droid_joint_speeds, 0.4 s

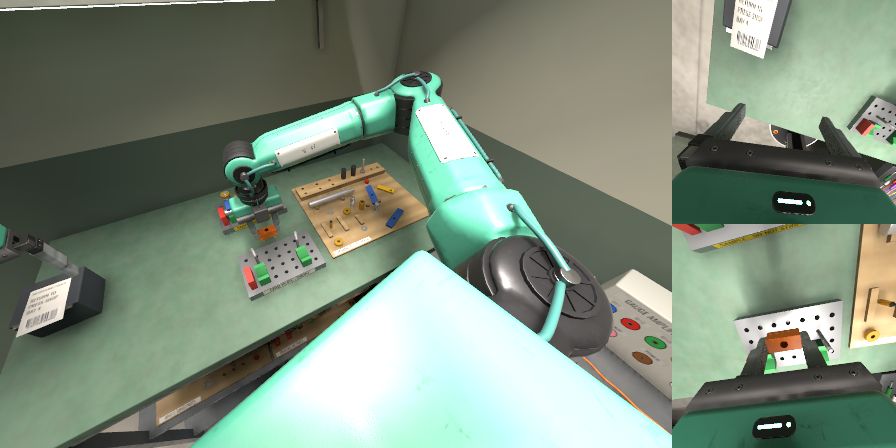R joints 99 39 -106 111 -87 78 -99, 537 -156 973, 0 0 -100, -20 -98 0, 47. L joints 98 48 -87 105 -82 98 -123, 567 239 1093, 0 0 -100, 0 -100 0, 110. Torso joints 651. Base. Head -40 48. Camera 116 -49 1440, 51 -43 -75, -64 -77 0

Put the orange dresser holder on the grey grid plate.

[-0.10, -0.07, -0.10, -0.03, -0.12, -0.12, 0.03, 0.66, 0.00, 0.00, 0.00, 0.00, 0.00, 0.00, 0.00, 0.00, 0.000, 0.000, 0.000, 0.000, 0.00, 0.00]
